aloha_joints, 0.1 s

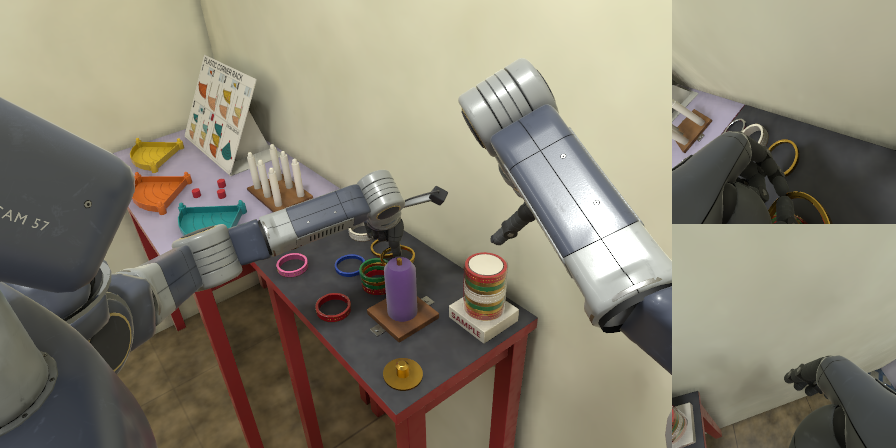R joints 16 106 -71 75 70 -105 111, 573 -53 320, 11 36 -93, 63 -75 -21, 96, tips 15 -12 123, 21 106 124, 4 106 125, -13 107 122, -28 104 102. L joints 32 70 -71 58 28 -80 75, 678 321 68, 6 -4 -100, -63 -78 -1, 0, tips 18 -37 106, 20 -52 107, 7 -44 67, -9 -40 59, -21 -39 54. Torso joints 581. Base. Camera 80 -298 718, 49 67 -55, 75 -65 -12
[0.562, 1.219, -1.233, 1.012, 0.487, -1.390, 1.315, 0.00, 0.018, -0.037, 0.106, 0.020, -0.052, 0.107, 0.007, -0.044, 0.067, -0.009, -0.040, 0.059, -0.021, -0.039, 0.054, 0.284, 1.842, -1.241, 1.301, 1.227, -1.837, 1.938, 1.00, 0.015, -0.012, 0.123, 0.021, 0.106, 0.124, 0.004, 0.106, 0.125, -0.013, 0.107, 0.122, -0.028, 0.104, 0.102, 0.581, 0.000, 0.000, 0.000]

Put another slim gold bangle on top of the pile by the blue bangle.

[0.691, 1.182, -1.259, 1.145, 0.483, -1.432, 1.332, 0.00, 0.019, -0.043, 0.103, 0.020, -0.047, 0.105, 0.007, -0.044, 0.065, -0.009, -0.041, 0.058, -0.021, -0.041, 0.052, 0.284, 1.840, -1.243, 1.303, 1.225, -1.836, 1.939, 1.00, 0.015, -0.012, 0.123, 0.021, 0.106, 0.124, 0.004, 0.106, 0.125, -0.013, 0.107, 0.122, -0.028, 0.104, 0.102, 0.582, 0.000, 0.000, 0.000]
